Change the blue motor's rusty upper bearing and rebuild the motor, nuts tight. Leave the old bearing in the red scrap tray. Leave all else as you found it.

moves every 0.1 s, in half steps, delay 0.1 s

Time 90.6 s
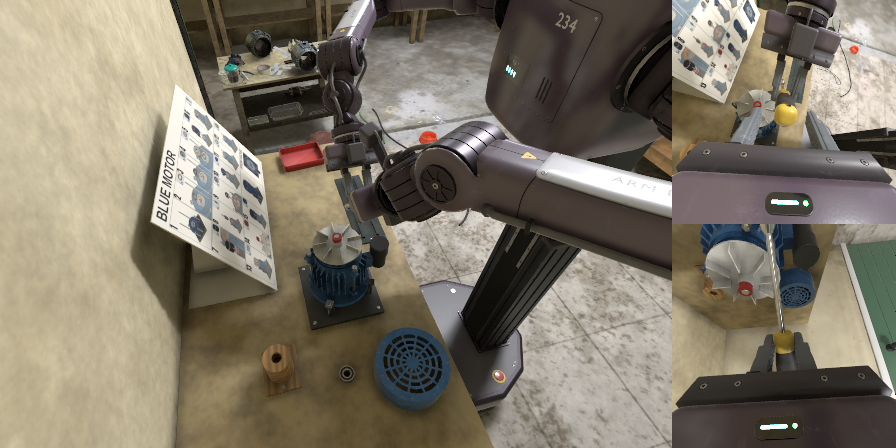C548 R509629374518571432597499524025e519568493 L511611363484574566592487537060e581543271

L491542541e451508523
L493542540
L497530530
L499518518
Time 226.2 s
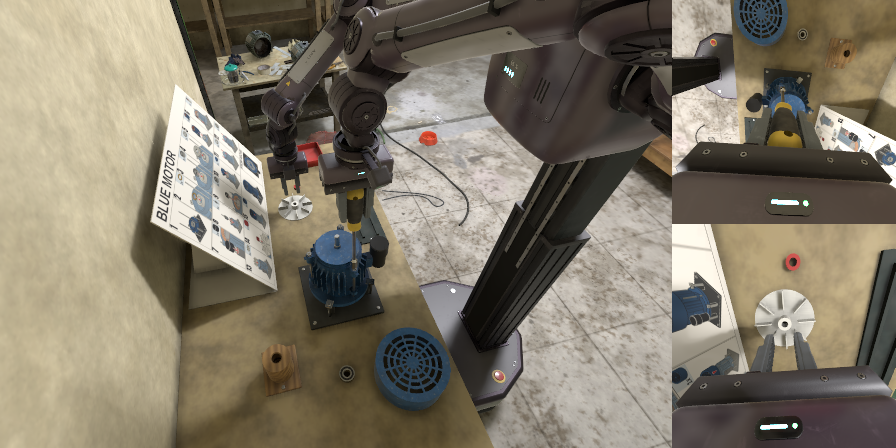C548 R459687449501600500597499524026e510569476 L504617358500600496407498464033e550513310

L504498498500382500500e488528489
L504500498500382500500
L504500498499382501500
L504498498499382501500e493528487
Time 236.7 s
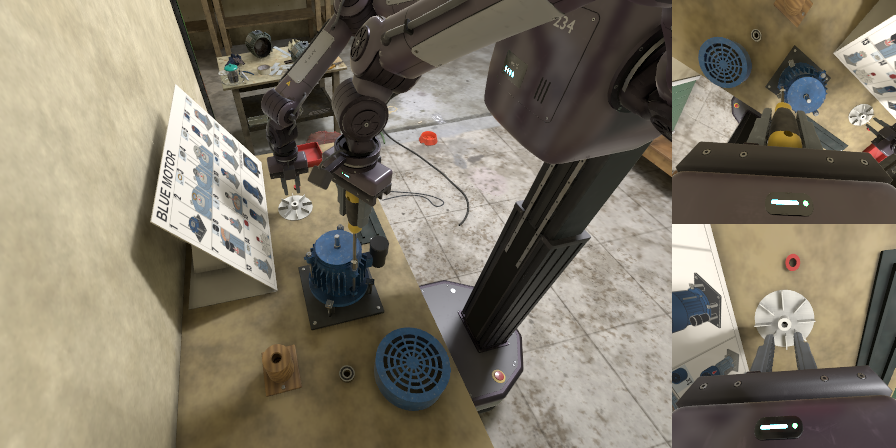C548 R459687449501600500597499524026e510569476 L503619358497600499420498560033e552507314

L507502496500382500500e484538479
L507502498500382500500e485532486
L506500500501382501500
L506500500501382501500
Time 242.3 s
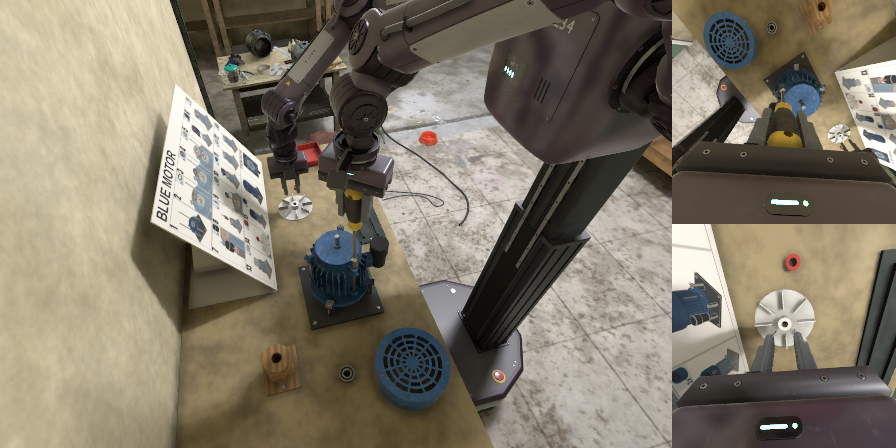C548 R459687449501600500597499524026e510569476 L503617358498600499413499550033e553507313

L503506500500562500500
L501514499500522500500
L503512497
hold
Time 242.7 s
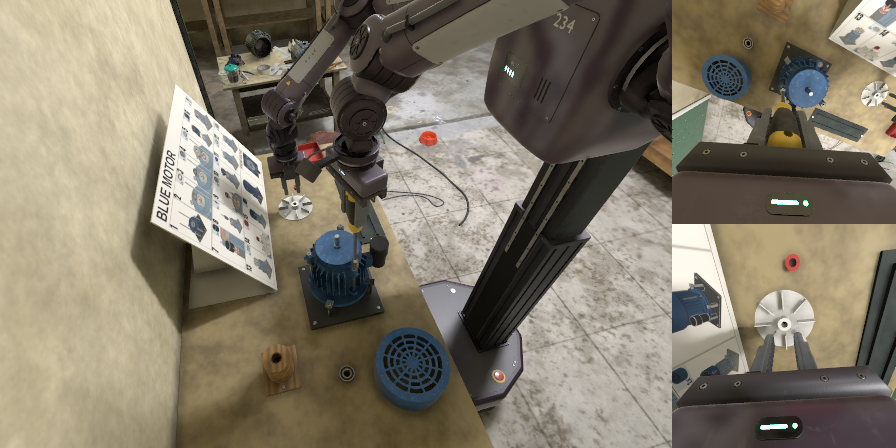C548 R459687449501600500597499524026e510569476 L503619358498600501447499585033e553505316

hold
L506502497500450500500
L504502496500400500500
L507502496500382500500
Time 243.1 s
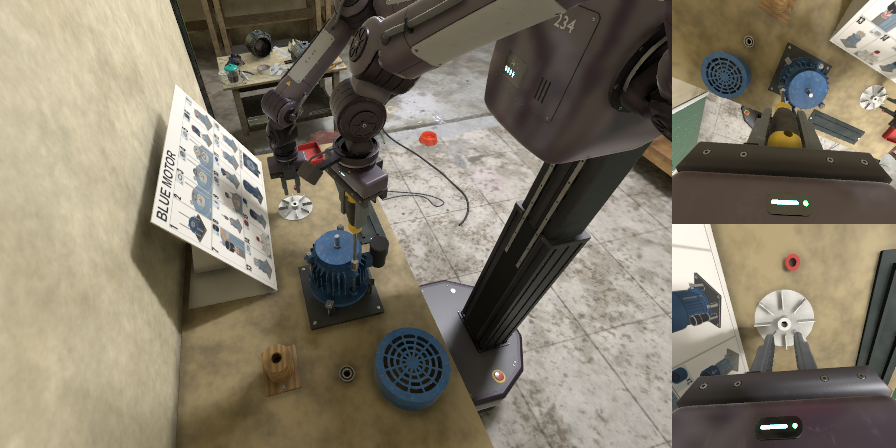C548 R459687449501600500597499524026e510569476 L503619358498600501444498583033e553506315

L507502496500380500500
L508502497500380500500
L508502500501382501500e488528486
L508502500501380501500
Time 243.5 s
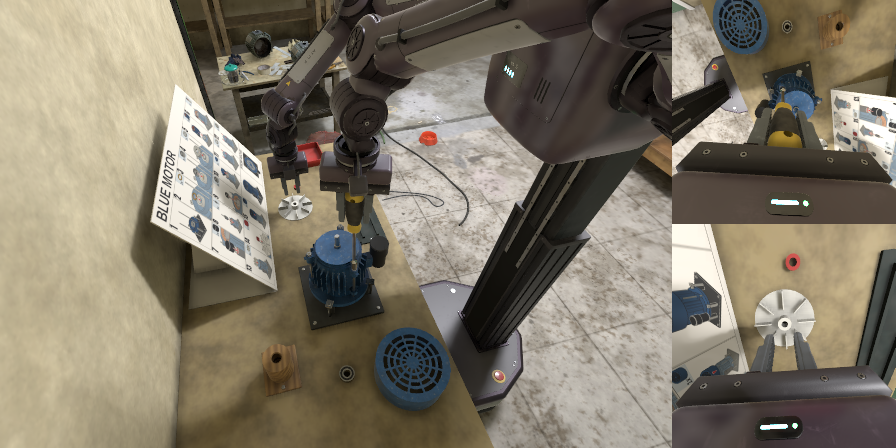C548 R459687449501600500597499524026e510569476 L504619358498600498400498498033e550512310

L507502501501380501500
L504502501503382500500
L504502501501382499500e487530490
L506502503500380500500
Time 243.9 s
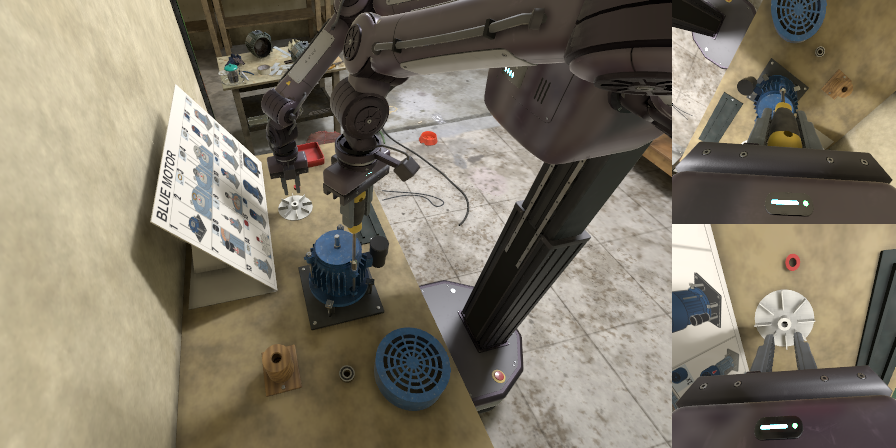C548 R459687449501600500597499524026e510569476 L505619358500600498438498421033e548518307

L506502503500380500500
L504502501501382501500
L503502503501382501500e496514496
L501502501501380501500e499502501
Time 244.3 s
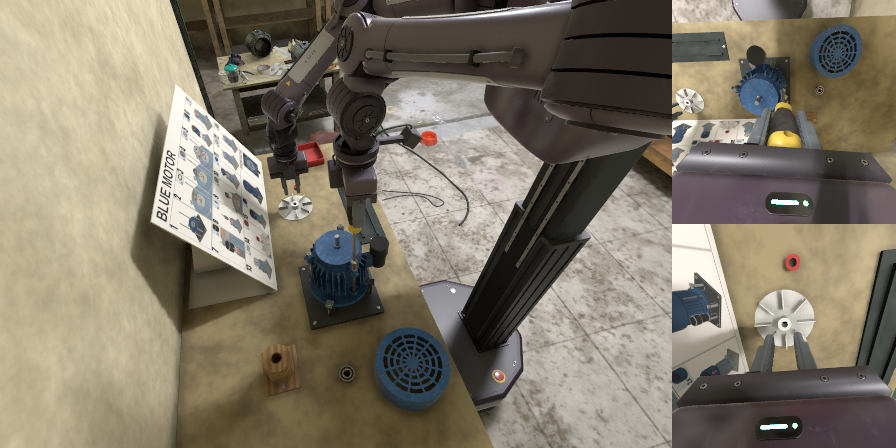C548 R459687449501600500597499524026e510569476 L505619359502600498512498401033e547524304

L500502503501380501500e497508500
L499502501499382501500e496510499
L499502501500382500500e496512496
L499502499501380501500e500506497
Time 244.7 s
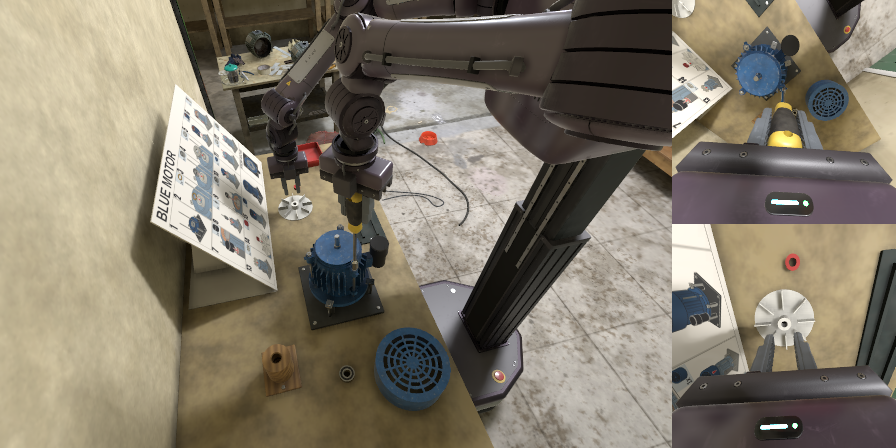C548 R459687449501600500597499524026e510569476 L505619359503600500585498448033e547525304

L500502497500382503500e500506497
L500502497499382501500e499506499
L498502496500380500500e499504499
L500502494500382500500
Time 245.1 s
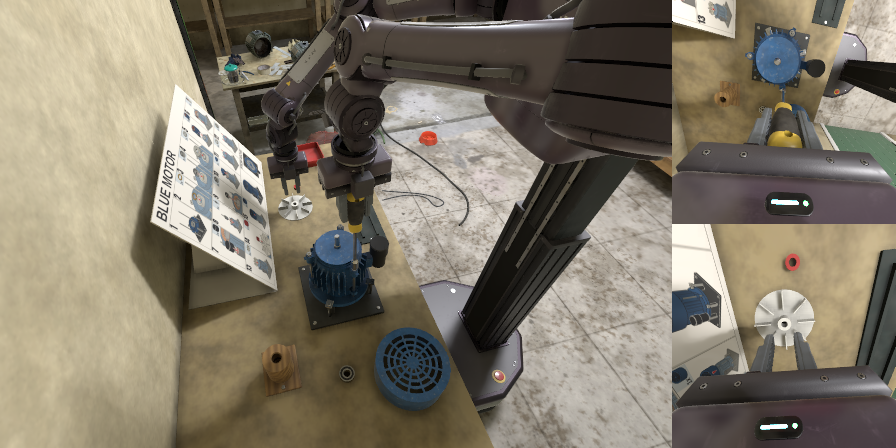C548 R459687449501600500597499524026e510569476 L504619360501600502590498544033e547525303

L501502496499382501500e499504499
L503502494500382500500e499502501
L503502494500390500500
L504498496500430500500
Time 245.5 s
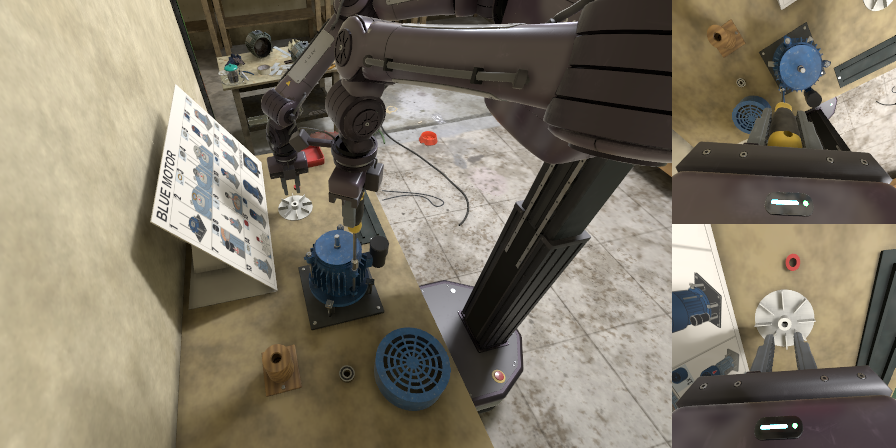C548 R459687449501600500597499524026e510569476 L503618359499600502523498597033e547526302

L503494497500482500500
L503490500500544500500e500486508
L504490501500594500500e503472514
L506494503500614500500e502474516
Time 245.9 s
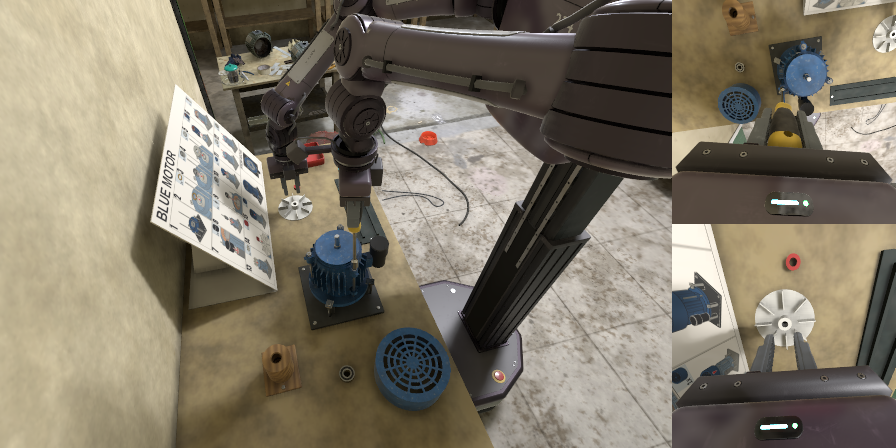C548 R459687449501600500597499524026e510569476 L503618359499600502507498600033e547527301

L506496503500618500500
L507498501500618500500
L506498500501616501500
L507498498500618500500
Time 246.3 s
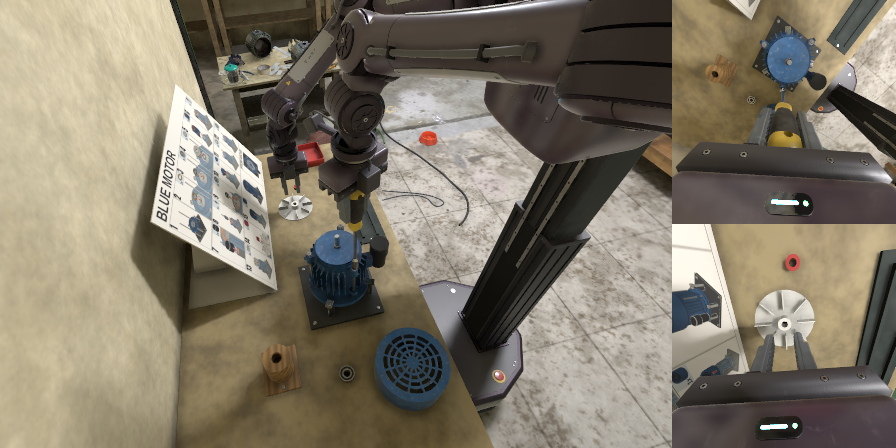C548 R459687449501600500597499524026e510569476 L504617360501600502582498558033e548521304

L507498498500618500500
L507498498500618500500e502472524
L507498498500616500500
L506498497501618501500
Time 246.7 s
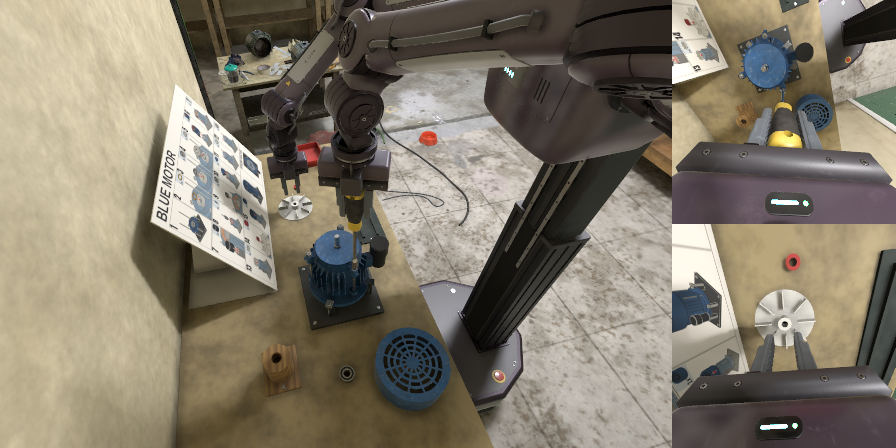C548 R459687449501600500597499524026e510569476 L504617359502600501596498473033e549516307

L505498494501618501500e506472525
L505498494500618500500e508468529
L504498496500616500500e505478524
L503498494500616500500e502492513
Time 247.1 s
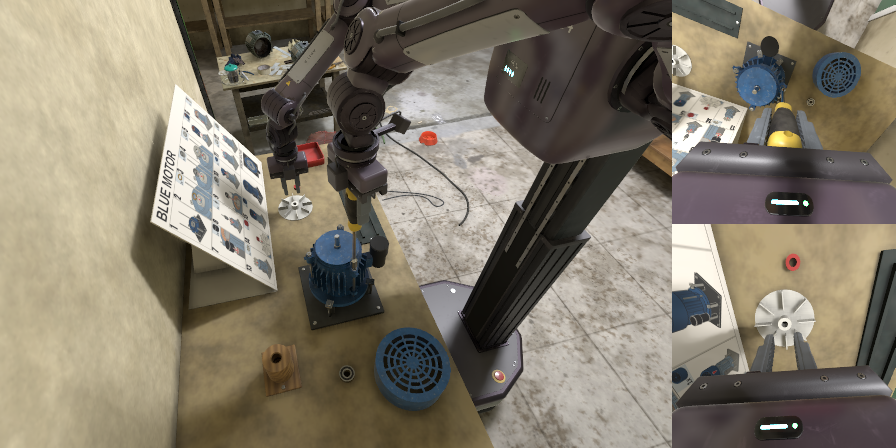C548 R459687449501600500597499524026e510569476 L505617359502600499549498413033e551510312

L503498494500618500500e497502500
L503498494501618501500
L500498494501618501500e499502499
L501498496500618500500e496512493
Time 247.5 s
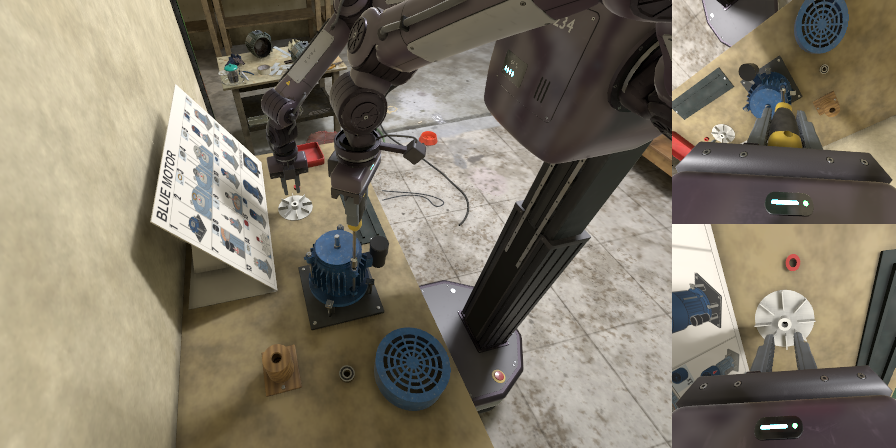C548 R459687449501600500597499524026e510569476 L505617358500600498453498412033e552507314

L501498499500618500500
L500498497500618500500e499500504
L499498499500618500500e496508496
L499498499500616500500
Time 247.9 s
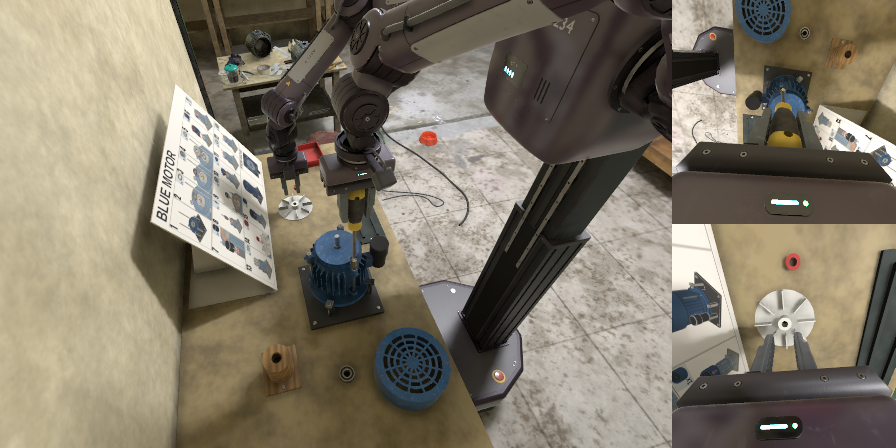C548 R459687449501600500597499524026e510569476 L504617358499600498404498471033e552508313

L499498499500618500500e497502500
L501498501500618500500
L501500501500608500500
L503506500500568500500
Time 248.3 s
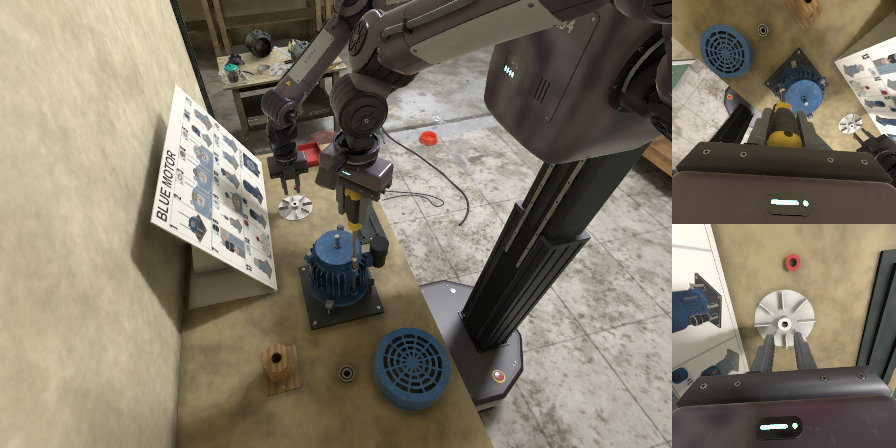C548 R459687449501600500597499524026e510569476 L503617358498600500424498565033e553507313

L504510498500524500500
L504508498500504500500
hold
hold
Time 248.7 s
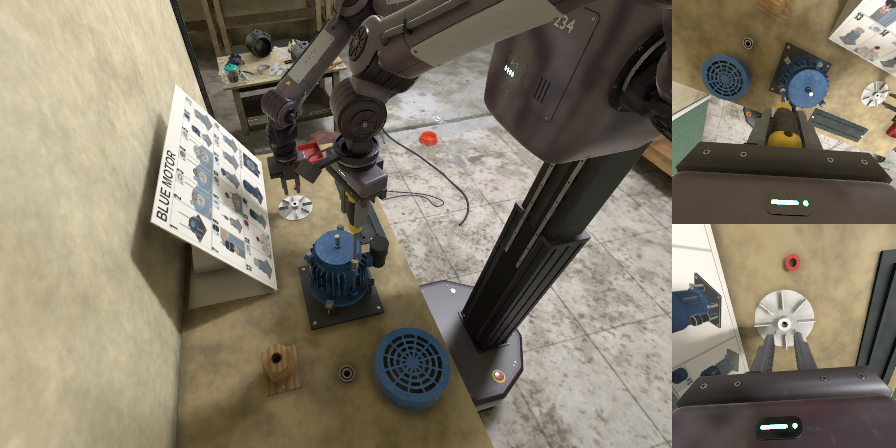C548 R459687449501600500597499524026e510569476 L503618358498600500447499585033e553506314

L504502496500450500500
L504502496500400500500
L505502494500382500500
L507502496501380501500
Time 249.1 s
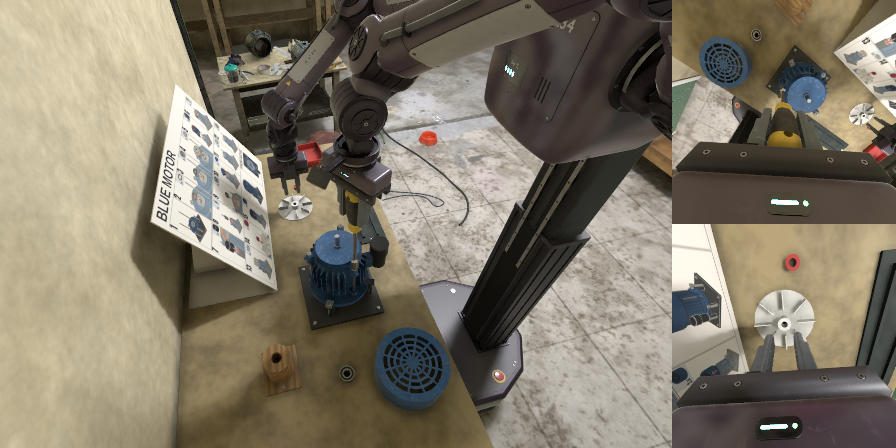C548 R459687449501600500597499524026e510569476 L503618358498600499421499561033e552509312

L508502497501380501500
L507502498500380500500e487528488
L506502500500380500500
L507502501501382501500
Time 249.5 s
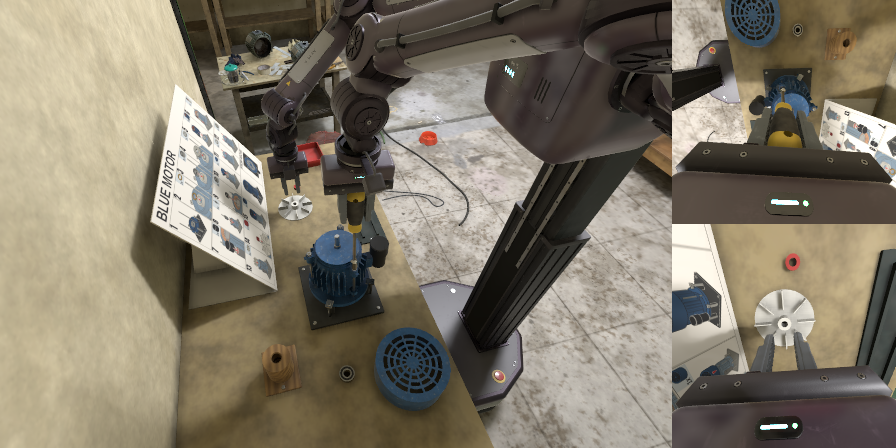C548 R459687449501600500597499524026e510569476 L504618358498600498401498487033e550514308

L507502501501380501500
L506502500501380501500e490528490
L504502501501380501500
L503502503501380501500
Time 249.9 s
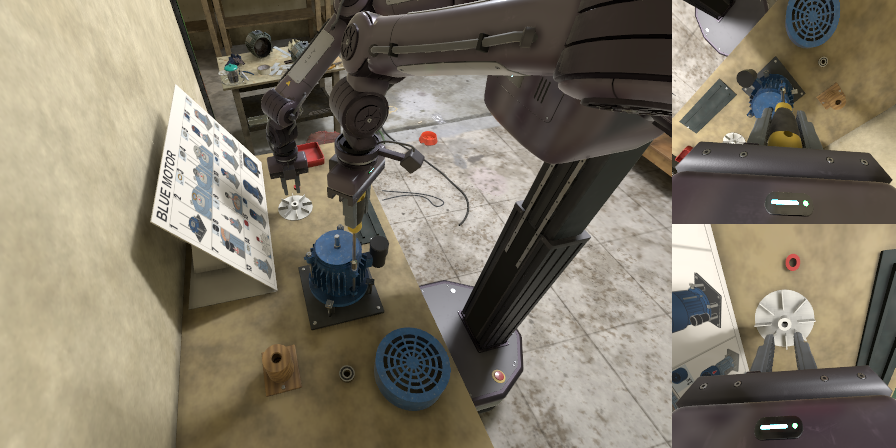C548 R459687449501600500597499524026e510569476 L505618358501600497458498409033e548520306

L503502503500380500500e493520496
L503502503501382501500e497504503
L501502501501382501500
L500502503501380501500e497508500
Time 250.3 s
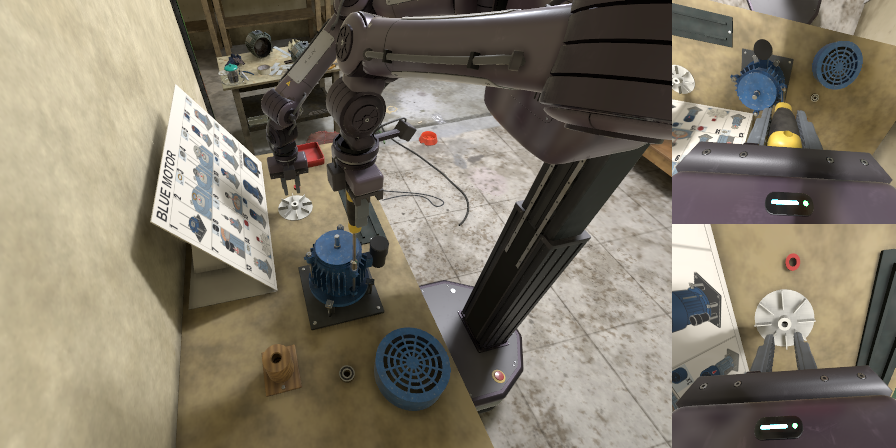C548 R459687449501600500597499524026e510569476 L505618359502600499544498410033e547523304

L499502501501380501500
L499502501500380500500e497504500
L499502499500380500500e499504499
L499502499501382501500e498508496
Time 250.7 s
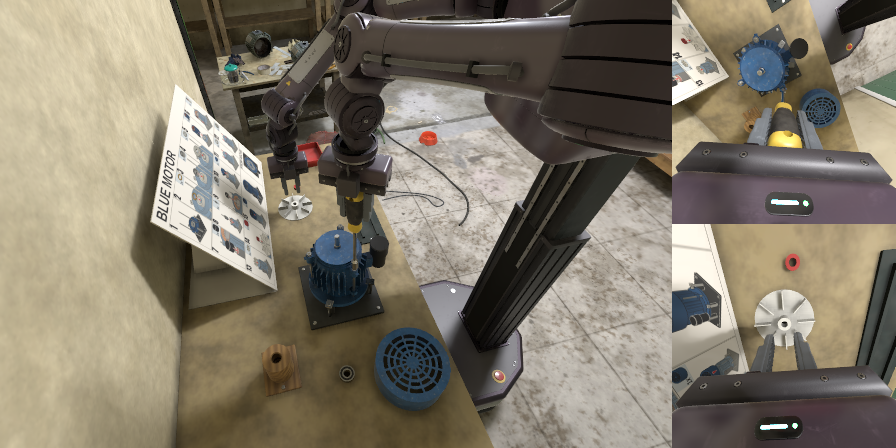C548 R459687449501600500597499524026e510569476 L504618360502600501598498478033e547525304

L500502497500382503500e501504496
L500504497499380501500
L500502494500380500500e499506499
L500502494500382500500e500502497
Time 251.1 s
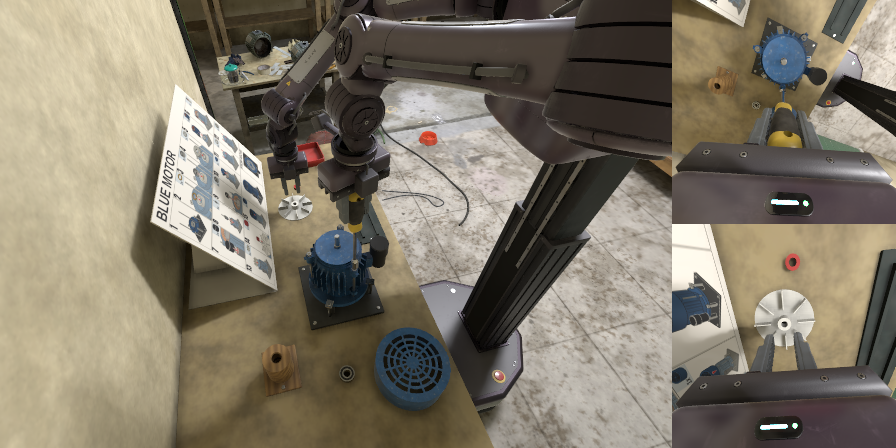C548 R459687449501600500597499524026e510569476 L504618360501600502585498553033e547526302

L501504493500382500500
L503502494500390500500e496522493
L503498494500430500500
L504494496500482500500
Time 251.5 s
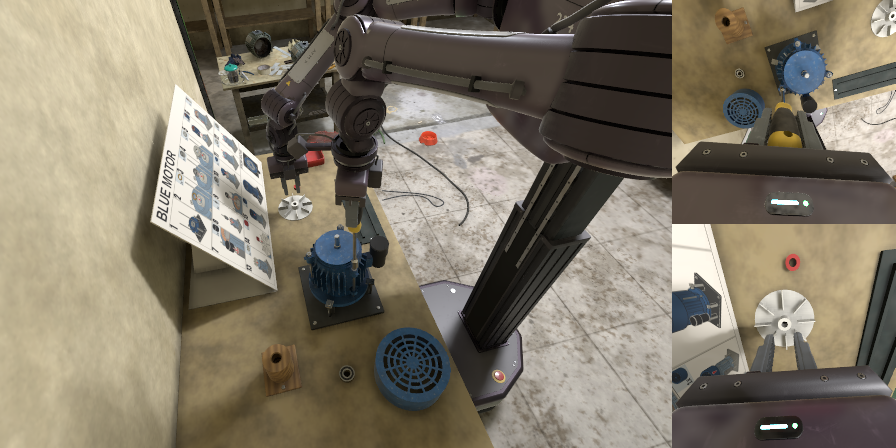C548 R459687449501600500597499524026e510569476 L503618359499600502503498600033e547528301

L503490500500546500500
L504490504500594500500e500478511
L506494503500614500500e502474516
L507496501500618500500
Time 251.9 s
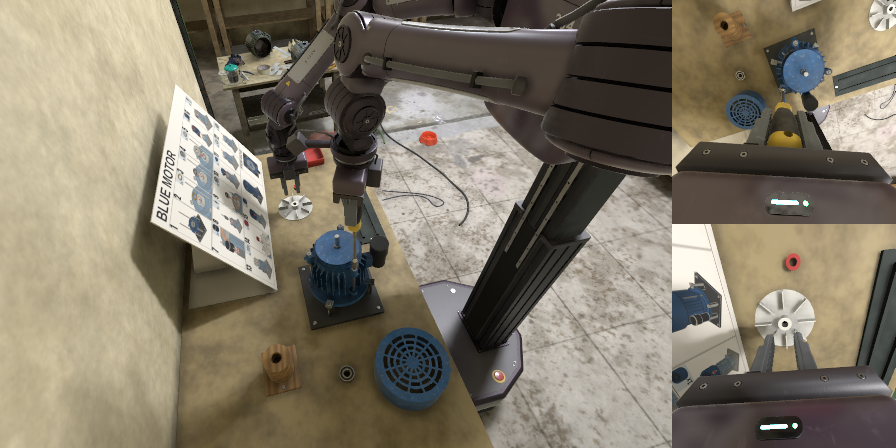C548 R459687449501600500597499524026e510569476 L503617359499600502528498596033e547526301

L507498501500618500500e500478517
L506498500500618500500
L506498500500618500500
L507498498500616500500
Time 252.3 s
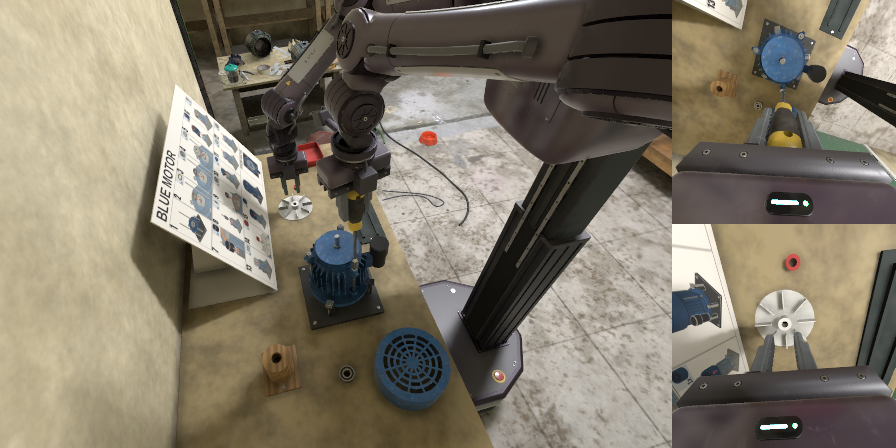C548 R459687449501600500597499524026e510569476 L504617360501600502592498538033e548521305

L507498498501616501500
L508498497501618501500
L507498496500618500500e504472525
L504498496500618500500e505468530
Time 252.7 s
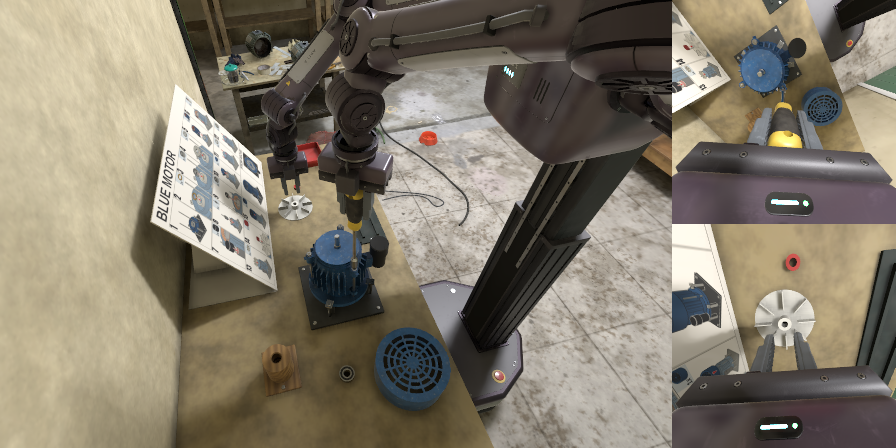C548 R459687449501600500597499524026e510569476 L505617360502600500588499452033e549516307

L504498496500618500500
L505498494500618500500
L504498493500616500500
L503498494501616501500e502488513
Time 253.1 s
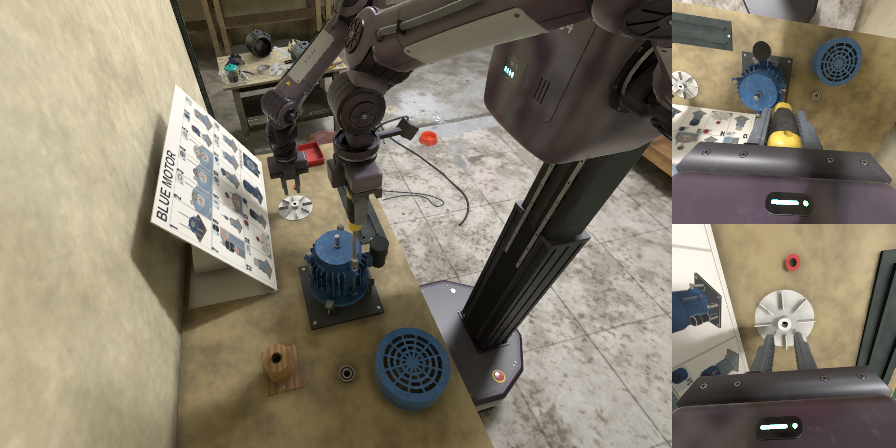C548 R459687449501600500597499524026e510569476 L505617359502600498518498402033e551510312

L501498496501618501500e499502501
L500498494500618500500e497506497
L501498496500618500500e496506499
L500498497500618500500e497504497
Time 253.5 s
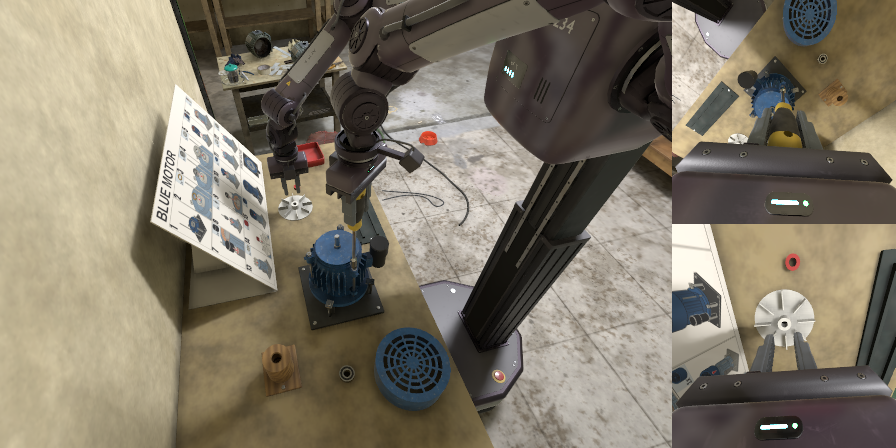C548 R459687449501600500597499524026e510569476 L505617358500600498435498424033e552508313

L500498497500618500500e497504500
L500498497500618500500e499504499
L501498499500618500500e497506497
L500498500500616500500
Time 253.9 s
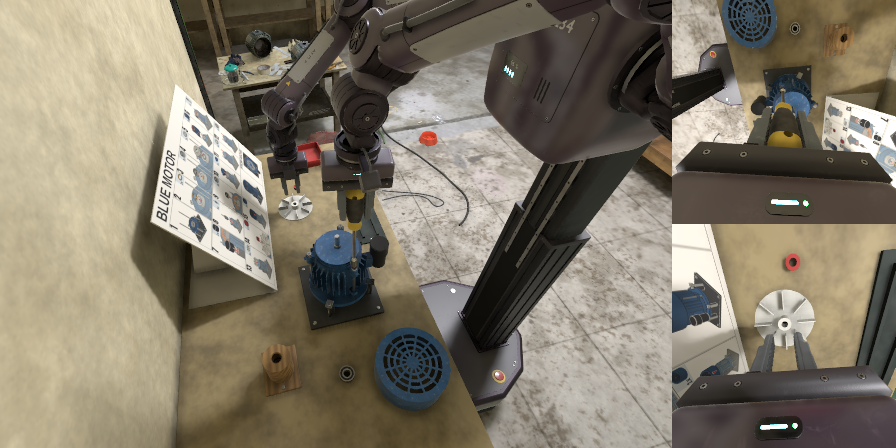C548 R459687449501600500597499524026e510569476 L504617358498600499400498504033e552508312

L499498501500618500500
L500500500500610500500
L503506500500568500500
L503510500500524500500
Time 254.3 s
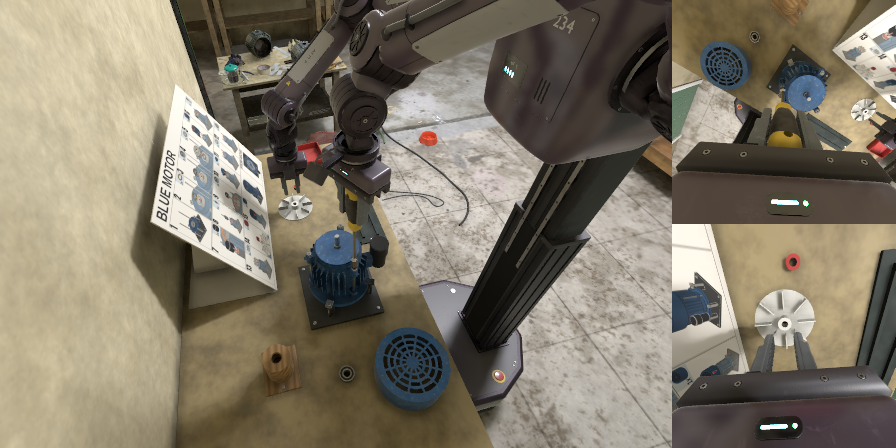C548 R459687449501600500597499524026e510569476 L503617358498600500431498573033e553505315

hold
L503502497
hold
hold
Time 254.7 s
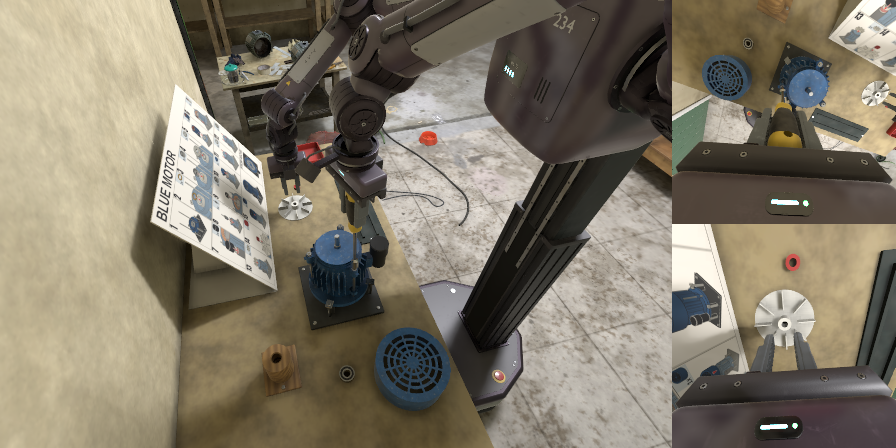C548 R459687449501600500597499524026e510569476 L503618358498600501447499585033e553505315

L503502497500450500500
L504502496500400500500
L507502496500382500500
L507502496500382500500
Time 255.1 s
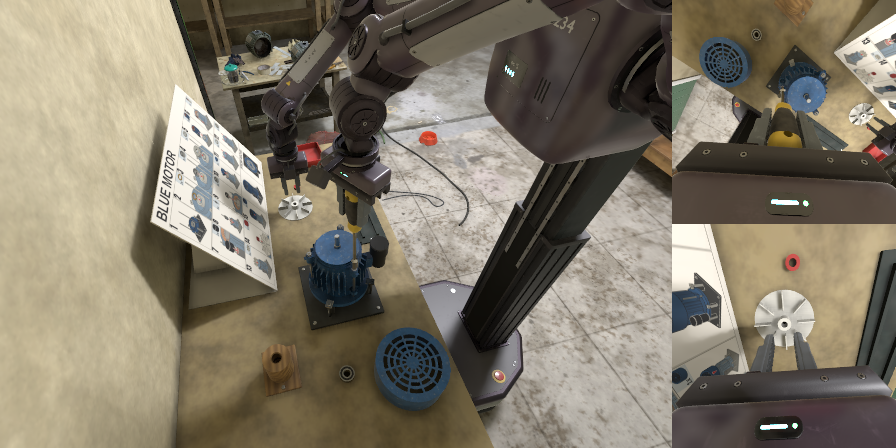C548 R459687449501600500597499524026e510569476 L503618358498600500420499561033e552508313

L508502497500382500500e487528485
L510502498500380500500e487526488
L508502500500380500500e487530488
L507502501503380500500
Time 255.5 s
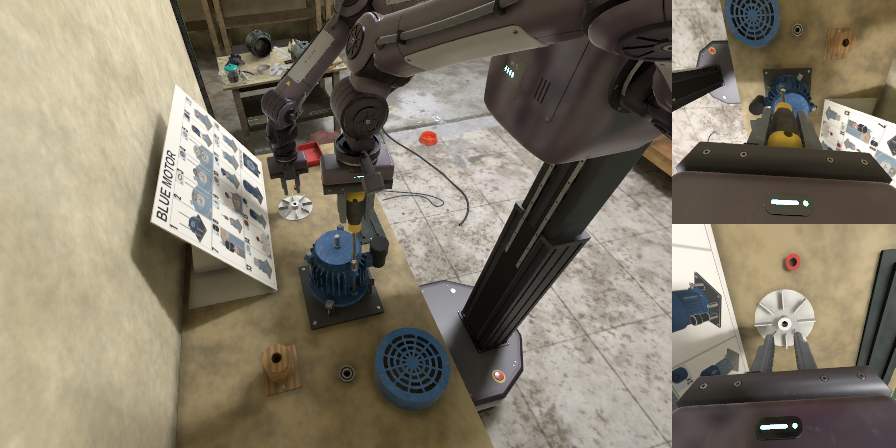C548 R459687449501600500597499524026e510569476 L504618358499600498403498476033e550513309

L507502501501382501500
L507502501500382500500
L506502503500380500500e488528492
L503502503501380501500
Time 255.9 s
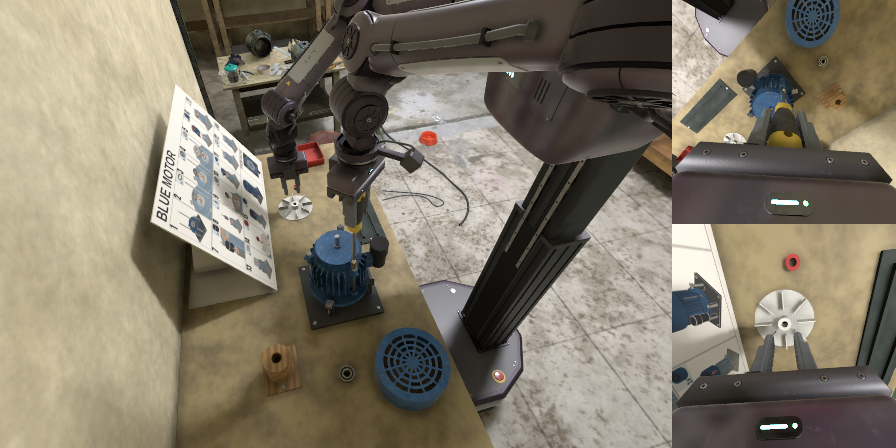C548 R459687449501600500597499524026e510569476 L505618358501600497457498410033e548520306

L503502503501380501500
L503502503501382501500e496512496
L501502501501382501500e497504500
L500502503501382501500e497506500
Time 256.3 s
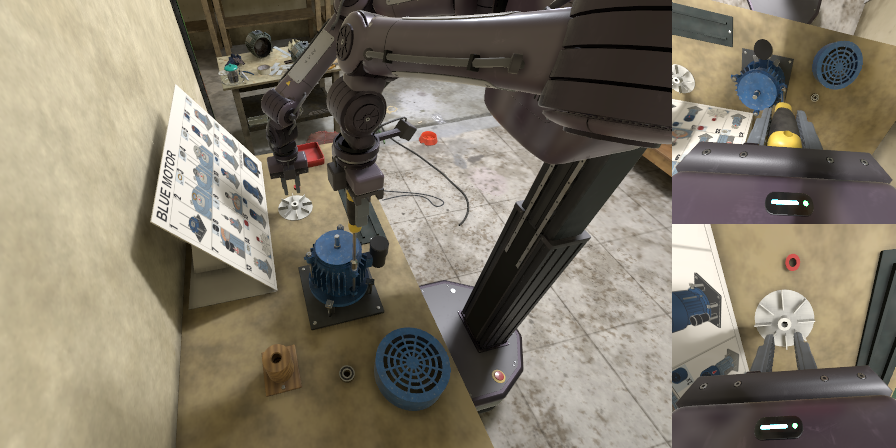C548 R459687449501600500597499524026e510569476 L505618359502600498534498406033e547524304

L499502501501380501500e499506499
L499502501501380501500
L499502499501382501500e498510496
L499502499500382500500e500504497
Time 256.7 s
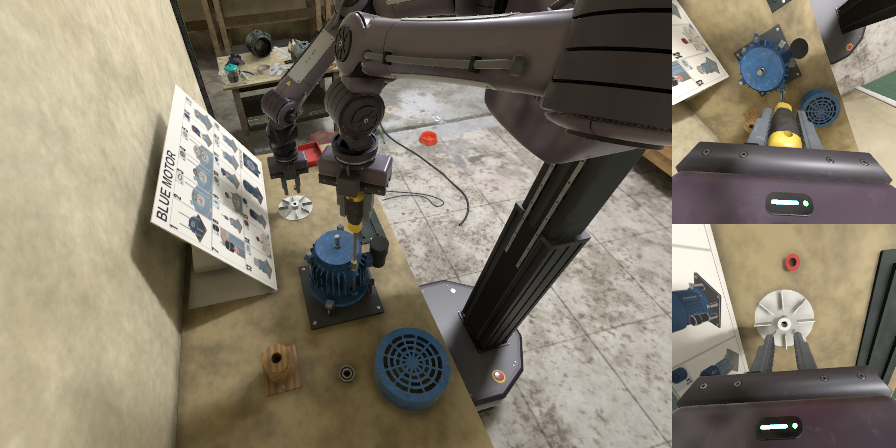C548 R459687449501600500597499524026e510569476 L504618360502600501598498478033e547525303

L500502497500380500500e500502500
L500502497499380501500e500504497
L501502496500382500500e497512494
L500502494500382500500e499504499
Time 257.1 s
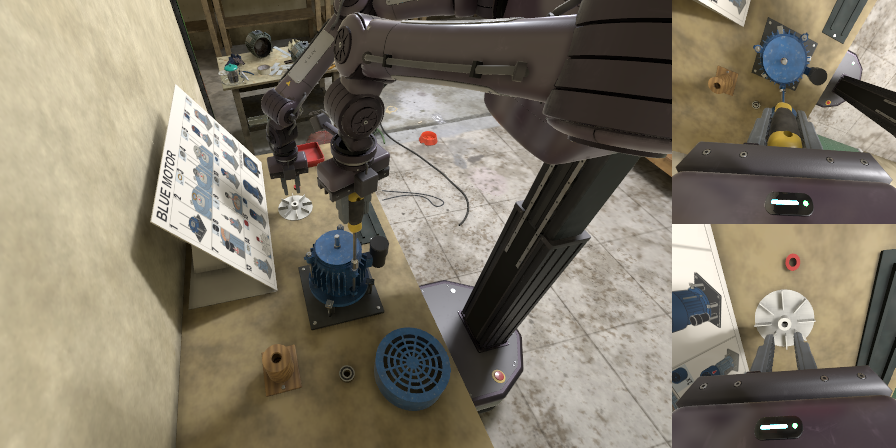C548 R459687449501600500597499524026e510569476 L504618360501600502584498554033e547525303

L501502493500380500500
L503502494500388500500e497516494
L504498496500430500500
L504494498500484500500
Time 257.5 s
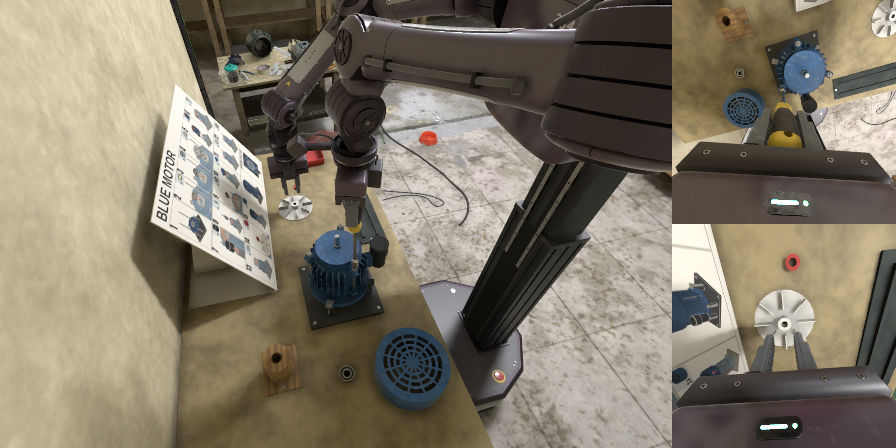C548 R459687449501600500597499524026e510569476 L503618359499600501502499600033e547527301

L503490500500546500500
L504490501501594501500e503480508
L506494503501612501500e503474514
L506496503500616500500
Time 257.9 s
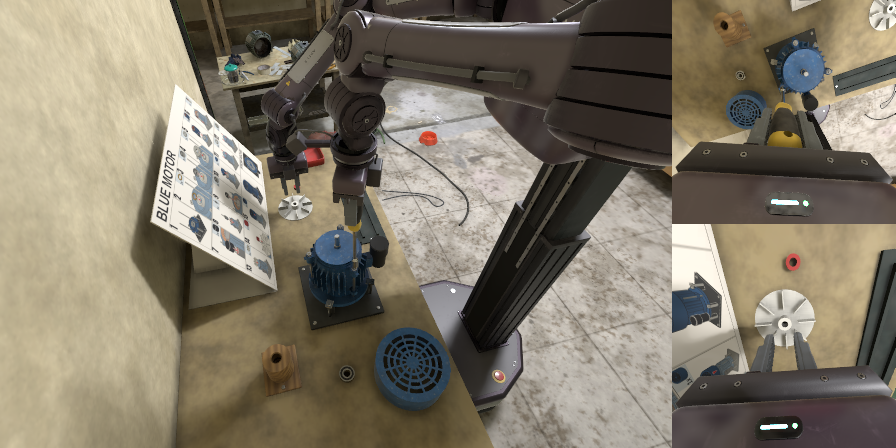C548 R459687449501600500597499524026e510569476 L503617359499600502528498596033e548525302

L504498501500618500500
L506498500500618500500
L507498498500618500500
L507498498501618501500
